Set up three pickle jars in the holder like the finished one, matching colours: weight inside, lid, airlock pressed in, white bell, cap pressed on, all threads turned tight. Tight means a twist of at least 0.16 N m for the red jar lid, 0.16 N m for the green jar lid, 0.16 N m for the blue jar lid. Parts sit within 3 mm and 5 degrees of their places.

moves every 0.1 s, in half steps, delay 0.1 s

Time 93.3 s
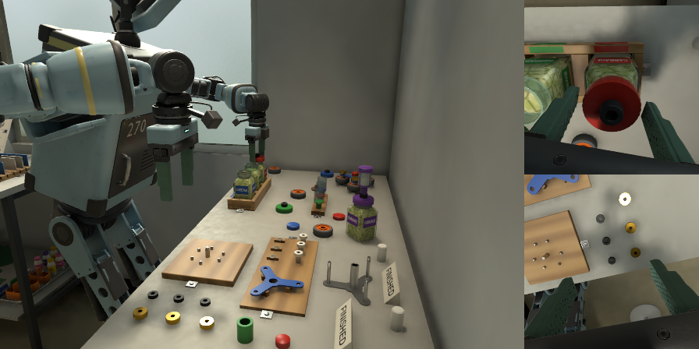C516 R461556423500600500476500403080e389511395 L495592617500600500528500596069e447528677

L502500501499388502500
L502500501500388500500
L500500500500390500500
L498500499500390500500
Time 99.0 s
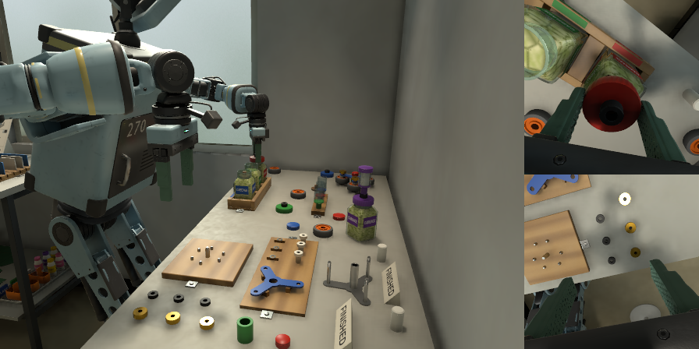C516 R461557423500600500476500403080e389511395 L495592617500600500494500600057e447528676

L502500501500530500500
L502500501500520500500
L500500500500492500500
hold
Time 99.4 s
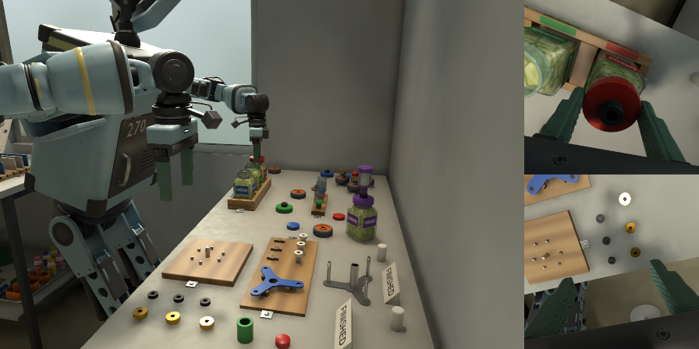C516 R461557423500600500476500403080e389511395 L495592617500600499505501600057e447528676

hold
hold
hold
L499500502500498500511
hold
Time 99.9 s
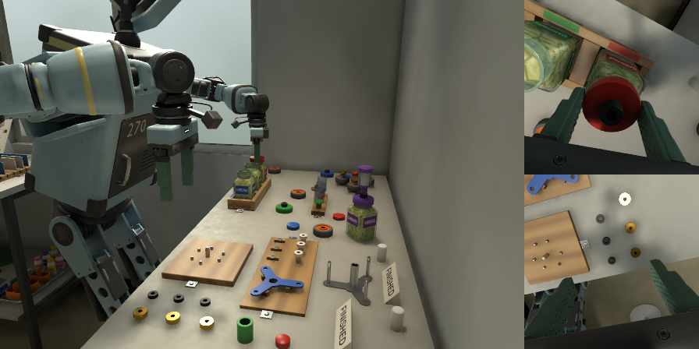C516 R461557423500600500476500403080e389511395 L495592617500600499502501600061e447528676

hold
hold
L501486498
L500458500
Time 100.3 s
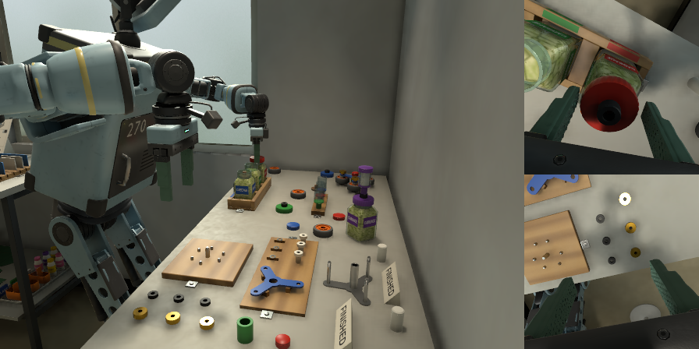C516 R461557423500600500476500403080e389511395 L495591617500600499501501600068e447528677

L504442500500496500500
L512444499500488500500
L531466500499468502472
L557490502499444502500
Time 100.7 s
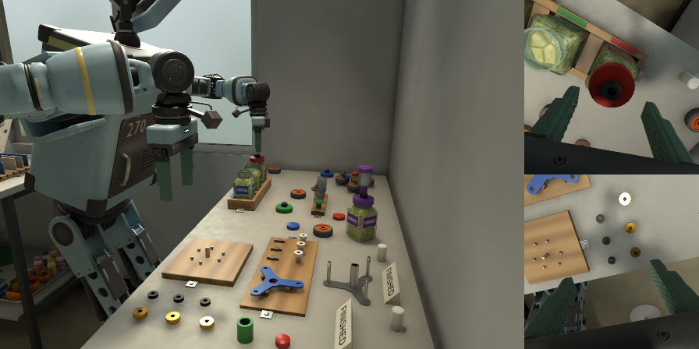C516 R461556423500600500476500403080e389511395 L499581617500600499489501599066e448528676

L580514502502426501500
L591528502502414501500
L594538501500408500500
L596544502500404500500
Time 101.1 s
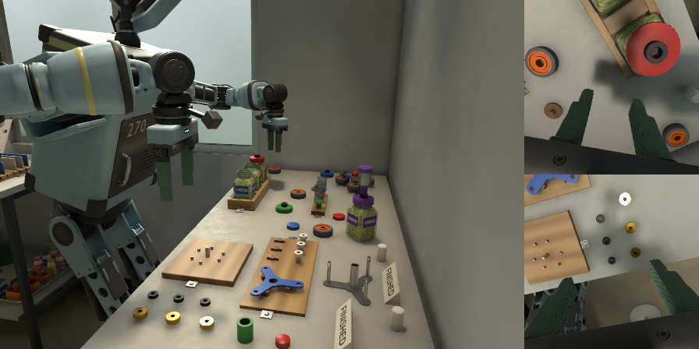C516 R461557423500600500476500403080e389511395 L518586618499600499433500574040e459540667

L595548504502404501500
L597550503502406501500
L597548503501408498500
L593548503501410498500
